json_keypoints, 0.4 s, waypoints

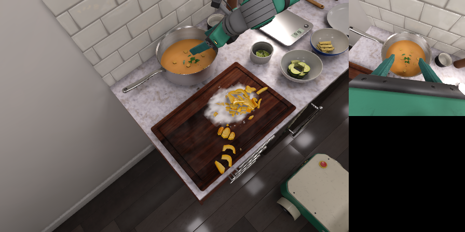R 718 273 171, 65 16 -75, 24 -97 0, 86. Camera 262 646 784, 42 -16 -89, -62 -77 -15
{"arm": {"points": [640.8, 254.0, 260.8, 705.4, 324.8, 171.1, 731.1, 221.8, 171.2]}}

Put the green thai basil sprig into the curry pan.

{"arm": {"points": [572.6, 236.3, 302.5, 636.0, 328.4, 216.8, 672.0, 184.9, 216.8]}}
